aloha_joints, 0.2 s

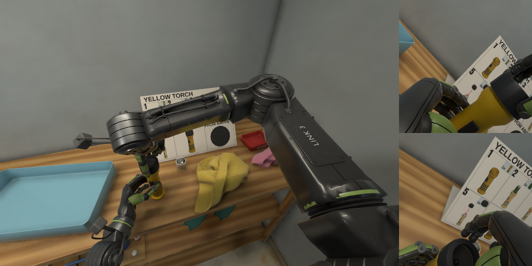R joints 103 16 -95 108 66 -95 107, 465 -10 178, 0 1 -100, 96 -27 0, 69, tips 15 5 124, 24 88 126, 6 89 126, -9 40 65, -21 39 57. L joints -5 8 -22 114 -150 18 -113, 460 -7 93, 36 -93 0, -93 -36 0, 34, tips 15 -25 124, 22 -74 125, 4 -74 125, -12 -74 122, -28 -71 109. Torso joints 352. Base. Head -22 38. Camera 101 -32 553, 73 -30 -62, -37 -93 0
[-0.086, 0.140, -0.392, 1.997, -2.625, 0.317, -1.971, 0.35, 0.015, -0.025, 0.124, 0.022, -0.074, 0.125, 0.004, -0.074, 0.125, -0.012, -0.074, 0.122, -0.028, -0.071, 0.109, 1.798, 0.287, -1.666, 1.886, 1.148, -1.657, 1.864, 0.72, 0.015, 0.005, 0.124, 0.024, 0.088, 0.126, 0.006, 0.089, 0.126, -0.009, 0.040, 0.065, -0.021, 0.039, 0.057, 0.352, 0.000, 0.000, 0.000, -0.384, 0.665]

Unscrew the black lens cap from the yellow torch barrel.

[-0.087, 0.140, -0.390, 1.997, -2.623, 0.320, -1.969, 0.20, 0.018, -0.064, 0.107, 0.020, -0.053, 0.119, 0.004, -0.063, 0.122, -0.012, -0.068, 0.120, -0.028, -0.069, 0.109, 1.862, 0.118, -1.747, 1.691, 1.361, -1.824, 2.249, 0.71, 0.015, 0.005, 0.124, 0.024, 0.088, 0.126, 0.006, 0.088, 0.126, -0.010, 0.040, 0.066, -0.021, 0.039, 0.059, 0.352, 0.000, 0.000, 0.000, -0.384, 0.665]
